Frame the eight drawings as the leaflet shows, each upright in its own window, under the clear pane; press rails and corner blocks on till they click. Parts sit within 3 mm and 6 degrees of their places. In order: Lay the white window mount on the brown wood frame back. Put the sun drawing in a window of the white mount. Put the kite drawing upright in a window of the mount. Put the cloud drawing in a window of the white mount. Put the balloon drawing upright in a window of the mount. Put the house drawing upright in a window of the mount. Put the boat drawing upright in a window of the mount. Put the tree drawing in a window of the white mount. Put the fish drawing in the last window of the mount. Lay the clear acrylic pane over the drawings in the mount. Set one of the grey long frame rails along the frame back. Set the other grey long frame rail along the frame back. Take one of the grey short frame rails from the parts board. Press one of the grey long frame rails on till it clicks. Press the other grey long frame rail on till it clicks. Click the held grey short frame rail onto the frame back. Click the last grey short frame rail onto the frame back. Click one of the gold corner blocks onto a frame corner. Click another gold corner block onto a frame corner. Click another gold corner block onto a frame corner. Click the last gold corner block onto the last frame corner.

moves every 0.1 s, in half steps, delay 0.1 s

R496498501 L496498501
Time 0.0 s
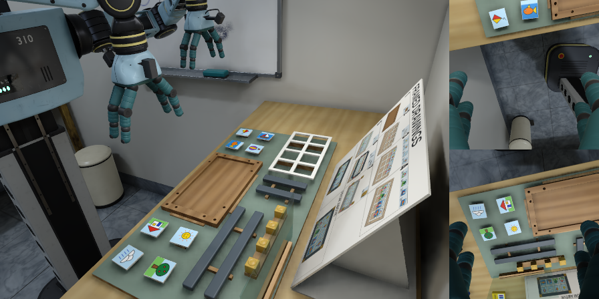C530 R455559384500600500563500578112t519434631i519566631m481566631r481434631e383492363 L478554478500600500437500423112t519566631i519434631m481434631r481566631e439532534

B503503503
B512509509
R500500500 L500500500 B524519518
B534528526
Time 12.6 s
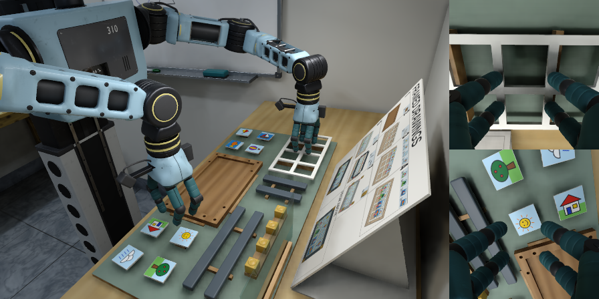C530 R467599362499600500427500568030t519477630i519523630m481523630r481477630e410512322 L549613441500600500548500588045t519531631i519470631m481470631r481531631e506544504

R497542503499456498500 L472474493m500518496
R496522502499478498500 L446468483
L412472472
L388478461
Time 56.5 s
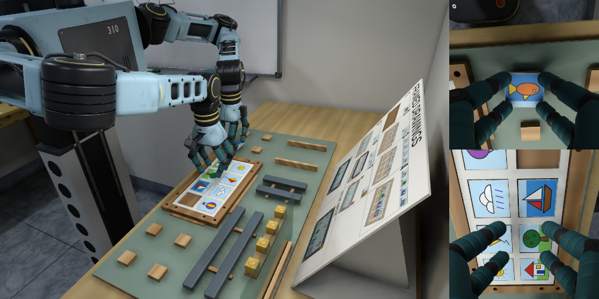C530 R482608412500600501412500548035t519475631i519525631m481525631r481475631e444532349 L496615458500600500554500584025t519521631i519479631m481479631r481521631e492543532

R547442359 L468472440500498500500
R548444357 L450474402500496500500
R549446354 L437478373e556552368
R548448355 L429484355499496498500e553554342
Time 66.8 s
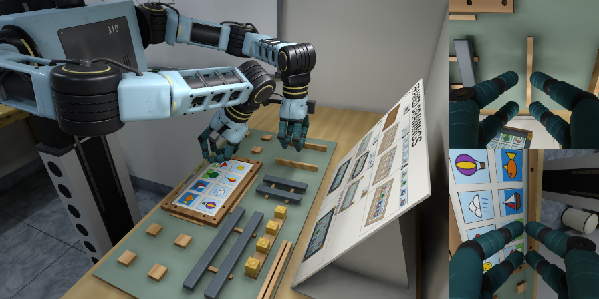C530 R483596409455586524425449541001t519492631i519510631m481509631r481492631e446535353 L536601424500600500547500588011t519514631i519486631m481487631r481513631e507547495

R513536490492500482500t500484500i500515500m500515500r500483500
R516544488491500480500i500509500r500491500
R518552487490500478500i500502500m500503500r500498500
R519554489487500477500
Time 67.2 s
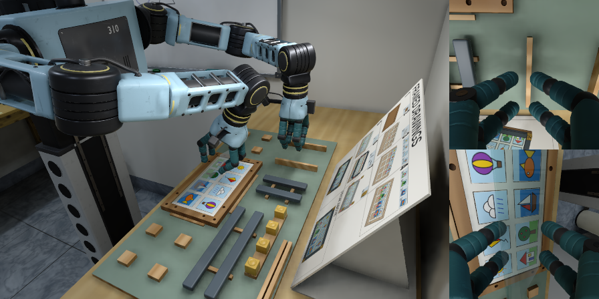C530 R486601408463591520420458543036t519474631i519526631m481525631r481474631e446535352 L536601424500600500547500588011t519514631i519486631m481487631r481513631e507547495

R517552490488500479500
R516546491489500481500
R515534489493500485500
R513522490
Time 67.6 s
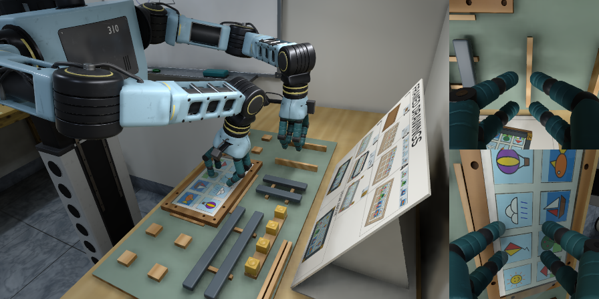C530 R489610406474595514416470545036t519474631i519526631m481526631r481474631e446537352 L536601424500600500547500588011t519514631i519486631m481487631r481513631e507547495

R513510490
R511504491
R510500493
R508500494
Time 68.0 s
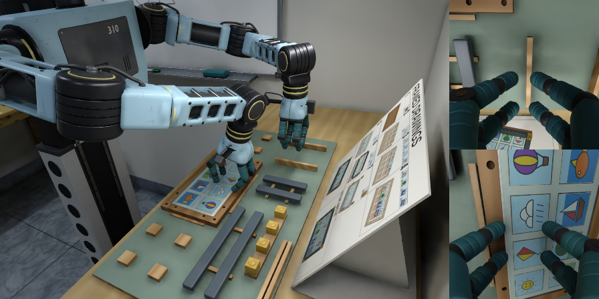C530 R492613404477597512415474546036t519474631i519526631m481526631r481474631e446537353 L536601424500600500547500588011t519514631i519486631m481487631r481513631e507547495

hold
R501498497
R499498498
hold
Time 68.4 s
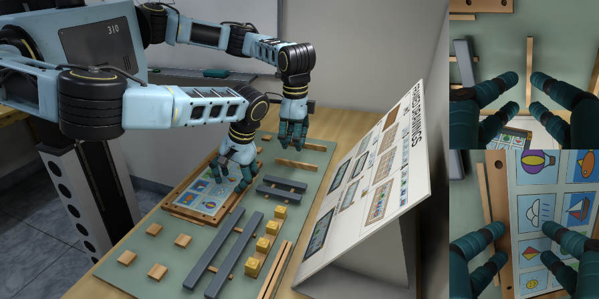C530 R493613403477597512415474546036t519474631i519526631m481526631r481474631e446538354 L536601424500600500547500588011t519514631i519486631m481487631r481513631e507547495

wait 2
R497488499t500511501i500488500m500487500r500512500
R497476495
R498466472498500496500t500508500i500492500m500495499r500508500
R497462442497500495500t500508497i500488496m500488496r500512496
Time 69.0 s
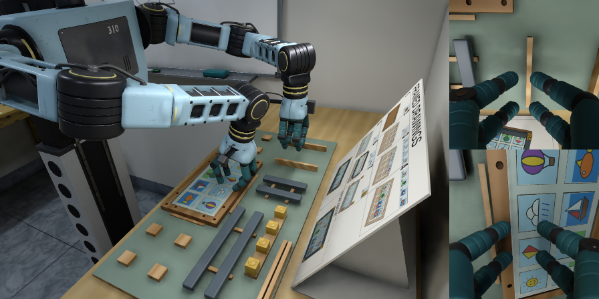C530 R493612403477597512415474546021t519481632i519518631m481518632r481481631e446537353 L536601424500600500547500588011t519514631i519486631m481487631r481513631e507547495

R499466402495500489500t500502499i500498499m500498499r500502499
R499472373491500484500t500508498i500489496m500487496r500511496
R498478353489500481500t500513495i500482491m500481491r500518491
R499484349488500479500t500515493i500479489m500478489r500522489
